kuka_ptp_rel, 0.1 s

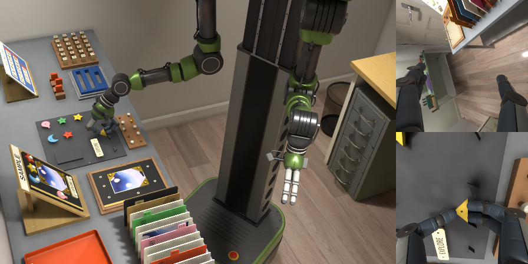R joints 43 -14 93 19 -38 152, 357 -441 -6, 6 -3 -100, -90 43 -6, 17, tips 0 -17 129, 12 16 130, -12 16 130. L joints 26 -18 138 0 -110 -1, 404 374 261, 69 32 -65, -59 -28 -76, 126, tips 0 75 145, 12 -74 147, -12 -74 147. Torso joints 761. Base. Camera 1414 688 1434, -62 -40 -68, -60 80 8

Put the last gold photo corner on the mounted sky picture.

R: GRIP(0.1)
